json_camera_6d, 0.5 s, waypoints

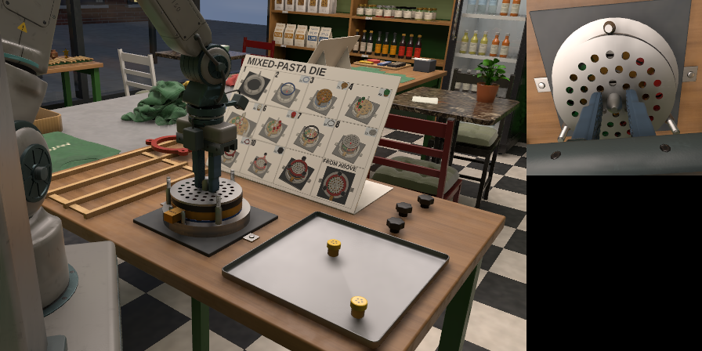R -107 14 943, -3 93 36, 80 24 -55, 26. Base. Camera 437, 3 -93 -36
{"arm": {"position": [-0.107, 0.014, 0.943], "rotation": [0.602, -0.273, 0.750, 0.798, 0.244, -0.552], "gripper": 0.026}, "base": [0.000, 0.000, 0.000]}

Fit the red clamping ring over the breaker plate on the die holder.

{"arm": {"position": [-0.121, -0.038, 0.982], "rotation": [0.608, -0.266, 0.748, 0.793, 0.245, -0.557], "gripper": 0.053}, "base": [0.001, 0.000, 0.000]}
